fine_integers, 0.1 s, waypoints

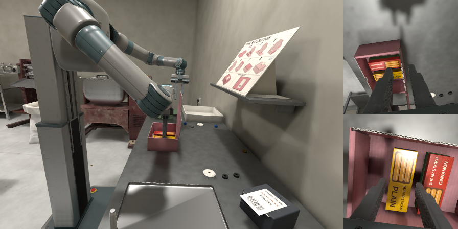R 450 13 70, 1 0 -100, 5 100 0, 56. L 544 239 248, -4 -42 -91, 100 -6 -2, 30. Base. Camera 418 -889 461, 7 96 -28, 100 -6 6
45040,1349,7023,755,31348,-73,5585,54356,23860,24756,20483,19358,-4740,3021,0,0,0

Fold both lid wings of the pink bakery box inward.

44947,1949,13634,-1157,31256,-217,5585,54366,23854,24780,20490,19368,-4724,3021,51,-22,-1
